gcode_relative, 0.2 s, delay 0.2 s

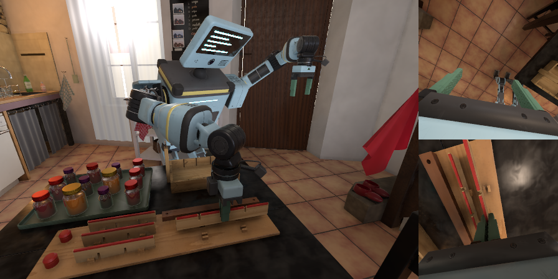R 684 -252 816, 0 -1 -100, 94 -34 0, 3. L 465 367 1079, 0 0 -100, 0 -100 0, 110. Base. Camera 1002 -505 1172, -79 51 -33, 55 84 -1

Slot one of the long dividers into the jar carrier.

T1 G91 G1 X-42.0 Y15.8 Z0.6 A-0.4 B0.1 C-0.5 S0.1
